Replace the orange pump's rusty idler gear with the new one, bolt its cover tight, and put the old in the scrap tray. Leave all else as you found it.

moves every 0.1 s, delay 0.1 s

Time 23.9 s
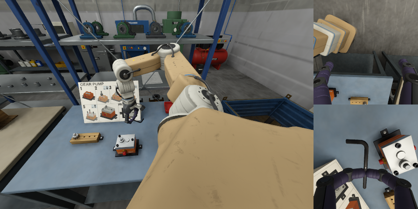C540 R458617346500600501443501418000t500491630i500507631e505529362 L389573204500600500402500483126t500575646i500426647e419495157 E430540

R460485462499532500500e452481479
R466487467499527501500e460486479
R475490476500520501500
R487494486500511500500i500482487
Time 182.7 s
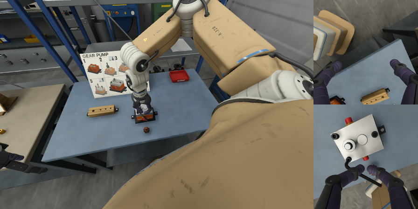C553 R479620323500600501598500480004t500490646i500510646e520519340 L392603262501600502405500531097t500557646i500444646e382514210 E459552

R464500484500487500500
R461500500500487500500
R463499515500487500500
R472499530500488501500
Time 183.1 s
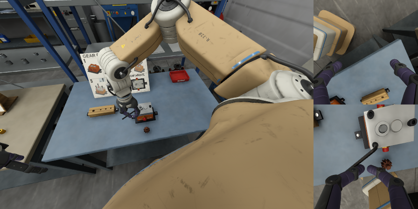C553 R461620324501600500600499502004t500490646i500510646e507521332 L392603262501600502405500531097t500557646i500444646e383514211 E459552

R484499540500488501500
R500499544500488501500e504507505
R515499542501488501500e515509514
R529499533501489501500
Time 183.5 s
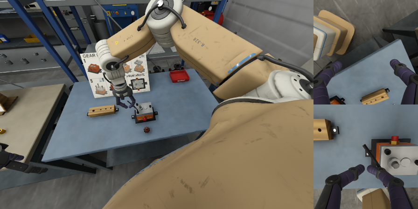C553 R461620341501600500598499518004t500490646i500510646e509523334 L392603262501600502405500531097t500557646i500444646e383514210 E459552

R537499523500490501500e531500520
R540499509500491501500e535502520
R540499497500494500500
R535499488501506500500
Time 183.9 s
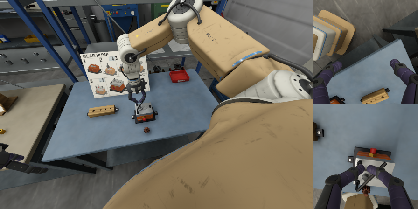C553 R477620346499600500595501531003t500490646i500510646e525523342 L392603262501600502405500531097t500557646i500444646e383514210 E459552

R528499481500520499500i500500501
R522498478499529499500i500501501
R516499477499533500500
R511500477500531500500i500504502
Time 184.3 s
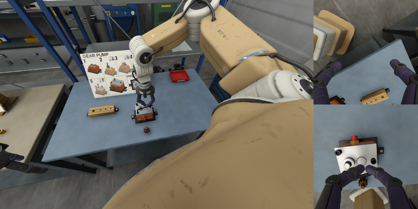C553 R486620338499600501600501492000t500490646i500506645e533524345 L392603262501600502405500531097t500557646i500444646e383514210 E459552

R507499476499528499500i500506502
R503499478499525499500i500508503
R501500480499521499500i500509503e490499497
R499500482499517500500i500511504e489497496
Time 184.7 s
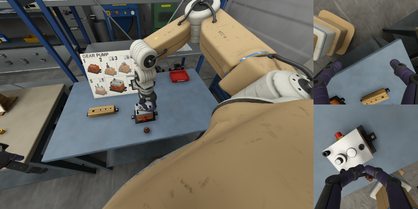C553 R488620330500600501589501455000t500489646i500504645e532524345 L392603261501600502405500531097t500557646i500444646e383514210 E459552

R498500484499514500500i500512504e491498497
R499500488499507500500i500513504e493501498
R499500492499502500500i500515505
R499500494i500516505
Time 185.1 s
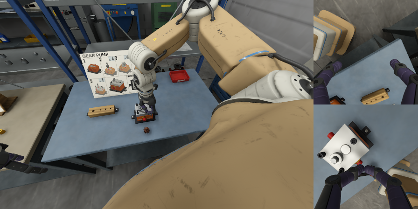C553 R488620327500600501582501443000t500489646i500505645e531524344 L392603261501600502405500531097t500557646i500444646e382514210 E459552

Ri500516505
R499500494500500500500i500517505
R498500492500504500500i500518505
R497500490499507500500
R497500489499509500500i500518505
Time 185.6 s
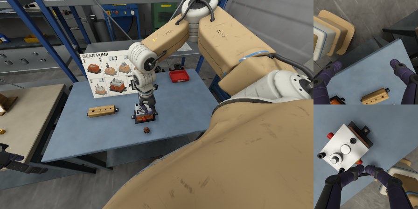C553 R487620326500600501580501440001t500489646i500507645e530524344 L392603261501600502405500531097t500557646i500444646e382514209 E459552

R497500489499510500500i500518505
R496500489500509500500i500519505
R496500488500509500500
R495500488499510500500i500519505
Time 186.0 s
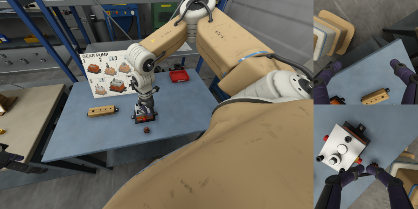C553 R486620324500600501570501429002t500489646i500508646e528524343 L392603261501600502405500531097t500557646i500444646e382514209 E459552

R495500488499510500500
R494500489499510501500i500517505
R493500489499509501500
R493500489500509500500
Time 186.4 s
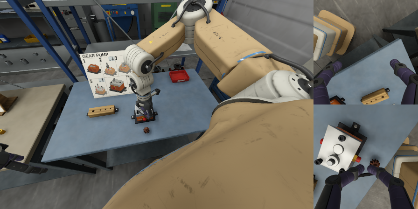C553 R485620322500600501558500419005t500489646i500511647e526525343 L391603261501600502405500531097t500557646i500444646e382514209 E459552

R493500489500510500500
R493500489499510501500i500515504
R492500489499510501500
R491500489500510501500
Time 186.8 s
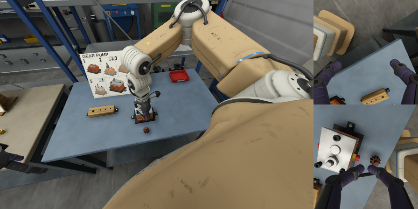C553 R484620320500600501545500411005t500489646i500511647e524526343 L391603261501600502405500531097t500557646i500444646e382514209 E459552

R490500489500510501500i500515504
R490500490499510501500
R490501490499511501500
R489500490500511501500i500514504
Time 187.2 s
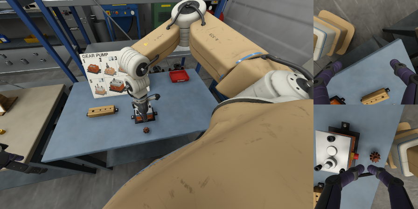C553 R482620319501600500531500405005t500489646i500511647e522527342 L391603261501600502405500531097t500557646i500444646e382514210 E459552

R488500491500510501500
R488500491500510501500
R488500492500510501500
R487500492499511502500
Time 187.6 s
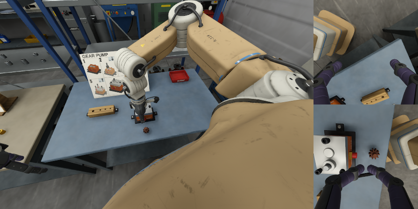C553 R480620317501600501517501401004t500489646i500510647e519527341 L391603261501600502405500531097t500557646i500444646e381515210 E459552

R487500492499511502500i500514504
R486501493500510501500
R486500493500510501500e490499495
R486500494500510502500e492496495
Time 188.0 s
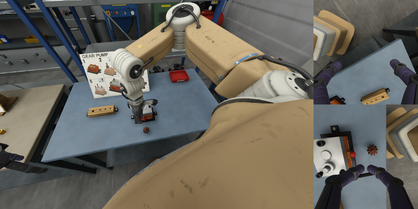C553 R478620316501600500500500400004t500489646i500510647e517527340 L391603262501600502405500531097t500557646i500444646e381515210 E459552

R486501495500509502500e492497495
R487500495500509501500e492497495
R486500496500509501500i500513503e492497495
R486500496500509502500
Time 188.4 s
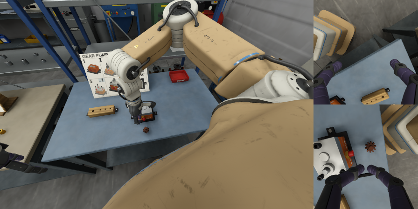C553 R476620316502600500489500401004t500489646i500510647e515525339 L391603262501600502405500531097t500557646i500444646e381515210 E459552

R485500496501509502500
R485500497501509502500
R486500498500509502500i500513504
R485500498500509502500
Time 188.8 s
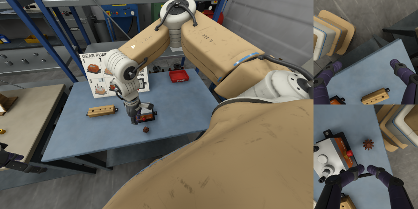C553 R474620315501600500477500403004t500489646i500510647e513525339 L391603262501600502405500531097t500557646i500444646e381514211 E459552

R485500498501509501500
R485500499501509501500
R485500499500509502500
R485500500500509502500
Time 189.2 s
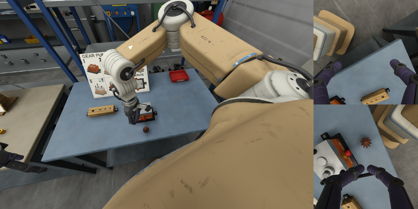C553 R472620315502600500465500406004t500489646i500510647e512526338 L391603262501600502405500531097t500557646i500444646e381515211 E459552

R485500500501510502500
R484500501501510502500
R484500501501509502500
R485500502501509502500i500512504
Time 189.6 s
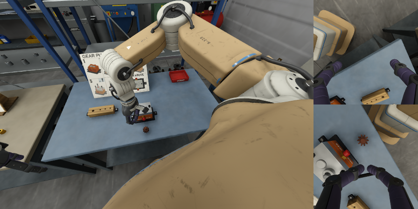C553 R470620315501600499455500411004t500489646i500510647e511527338 L391603262501600502405500531097t500557646i500444646e381515211 E459552

R485500502501510502500
R485500503501510501500
R484500504501510501500
R485501504501510502500e493499495
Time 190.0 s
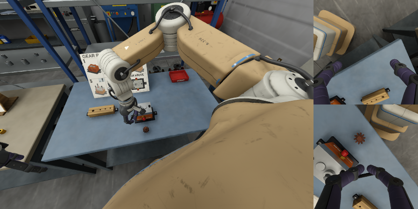C553 R468619316502600499444500417004t500489646i500510647e509528337 L391603262501600502405500531097t500557646i500444646e381515212 E459552

R485501505501510502500e494494495
R485500506501509502500e493496494
R499499500500498500500e501503501
R500499501500495500500
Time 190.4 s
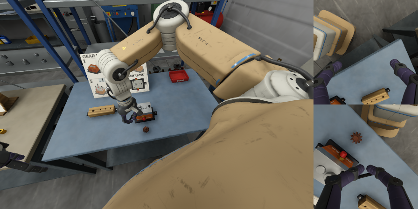C552 R467620316501600499437500423003t500489646i500509647e509527338 L391603263501600502405500531097t500557646i500444646e381515212 E459552

Ri500513503
R496500499
R496500499i500510502
hold
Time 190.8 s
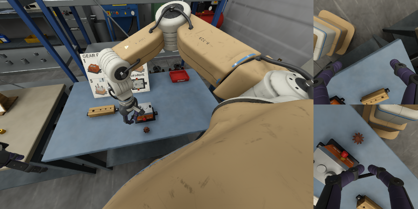C553 R469619315502600499440500420005t500489646i500512648e511527337 L391603262501600502405500531097t500557646i500444646e382514211 E459552

Ri500510502
Ri500509502
hold
R498499499t500494500i500515502
R505497496i500516501
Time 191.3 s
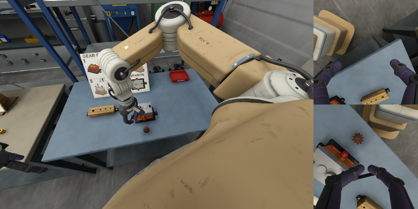C553 R470619315502600499440500420007t500488646i500512647e511527337 L391603262501600502405500531097t500557646i500444646e382514211 E459552

R510494494501494501500i500516501
R508490496501479500500i500511501
R503487500501465500500i500499500
R501489504501459499500i500491499
